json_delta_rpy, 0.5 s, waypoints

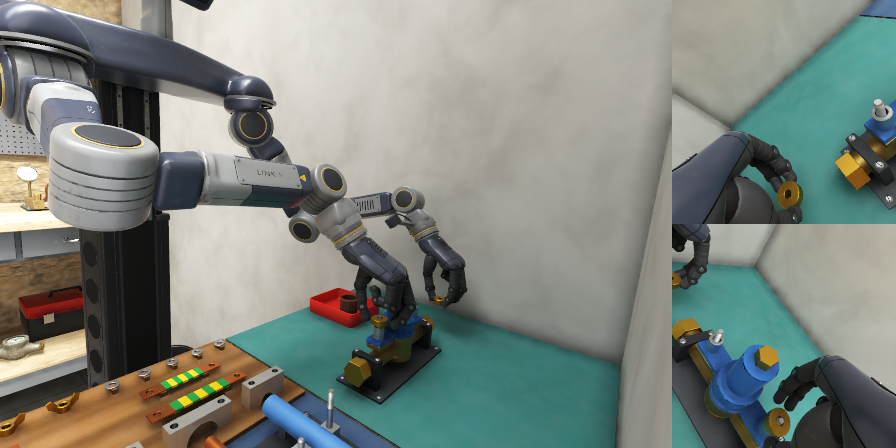R 534 79 107, 0 0 -100, 96 27 0, 33, tips 15 23 124, 24 70 125, 7 71 125, -10 40 66, -22 39 60. L 567 327 75, 0 0 -100, -98 19 0, 20, tips 15 -30 124, 25 -65 126, 6 -64 125, -10 -43 56, -22 -42 51. Base. Camera 757 -442 353, -52 84 -16, 84 53 5

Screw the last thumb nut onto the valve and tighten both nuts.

{"right": {"position": {"x": 0.1, "y": 0.1, "z": -2.1}, "rotation": {"roll": 0.0, "pitch": 0.0, "yaw": -0.1}, "grip": 0.22, "thumb": {"thumb_x": 0.0, "thumb_y": 5.0, "thumb_z": 0.0}, "index": {"index_x": 0.0, "index_y": -7.6, "index_z": 0.0}, "middle": {"middle_x": 0.0, "middle_y": -8.1, "middle_z": 0.0}, "little": {"little_x": 0.2, "little_y": -0.1, "little_z": 0.0}}, "left": {"position": {"x": 0.0, "y": 0.1, "z": 0.1}, "grip": 0.05, "thumb": {"thumb_x": 1.5, "thumb_y": -11.8, "thumb_z": -3.0}, "index": {"index_x": -1.1, "index_y": 6.2, "index_z": -1.5}, "middle": {"middle_x": -0.2, "middle_y": 4.7, "middle_z": -1.9}, "ring": {"ring_x": -0.1, "ring_y": -0.3, "ring_z": -0.2}, "little": {"little_x": 0.7, "little_y": 0.8, "little_z": 0.7}}, "base": {"forward": 0.2, "left": 0.1, "turn_left": 0.0}}
